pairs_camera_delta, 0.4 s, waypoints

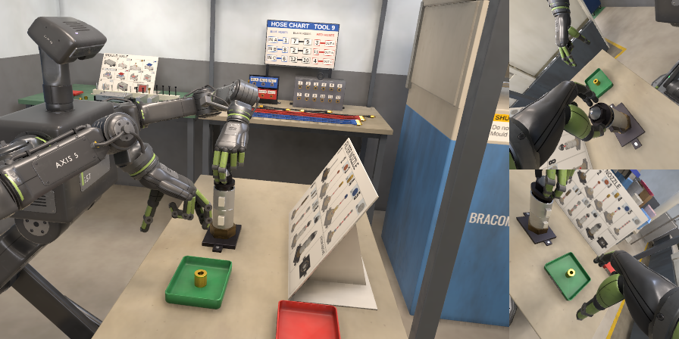R -160 110 819, -6 94 34, 95 -5 29, 96, tips 15 -12 123, 24 105 124, 6 106 125, -10 40 66, -21 39 59. L -78 13 1063, -6 94 35, 22 -33 92, 47, tips 15 -16 124, 24 -78 125, 6 -78 125, -10 -40 66, -21 -39 59. Base. Camera 572, 6 -94 -35

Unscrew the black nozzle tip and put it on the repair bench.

R: position x=+0 y=+1 z=-1 thumb thumb_x=+0 thumb_y=+0 thumb_z=+0 index index_x=+0 index_y=+0 index_z=+0 middle middle_x=-1 middle_y=+0 middle_z=+0 ring ring_x=+0 ring_y=+0 ring_z=+0 little little_x=+0 little_y=+0 little_z=+0 | L: position x=-1 y=+1 z=-2 rotation rx=-2.5 ry=+35.2 rz=+13.3 thumb thumb_x=+0 thumb_y=+0 thumb_z=+0 middle middle_x=+0 middle_y=+0 middle_z=+0 ring ring_x=+0 ring_y=+0 ring_z=+0 little little_x=+0 little_y=+0 little_z=+0 | base forward=+0 left=+0 turn_left=+0.0
